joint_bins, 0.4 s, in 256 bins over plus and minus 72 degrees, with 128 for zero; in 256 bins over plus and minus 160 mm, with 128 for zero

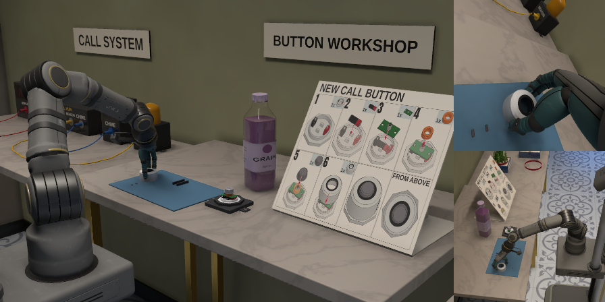R joints 110 -34 126 101 65 34 -56, 504 255 27, -1 0 -100, 81 59 -1, 49, tips 13 7 105, 20 68 105, 5 68 106. Torso joints 518. Base. Camera -470 -984 513, 70 66 -26, 68 -73 -1

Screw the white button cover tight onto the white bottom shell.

128 128 128 128 128 128 128 97 130 150 124 127 121 127 128 117 126 128 128 128 128
